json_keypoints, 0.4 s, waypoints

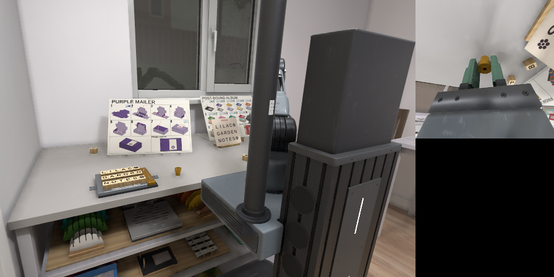R 506 -324 830, 0 0 -100, 87 49 0, 25. Base. Camera -454 525 1119, 85 -47 -26, -48 -88 3
{"arm": {"points": [505.9, -324.1, 949.7, 487.0, -334.8, 829.6, 525.9, -313.2, 829.7]}, "base": [0.0, 0.0, 0.000]}

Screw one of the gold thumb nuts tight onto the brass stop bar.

{"arm": {"points": [480.7, -180.8, 952.1, 469.2, -194.0, 832.0, 493.8, -166.9, 832.2]}}
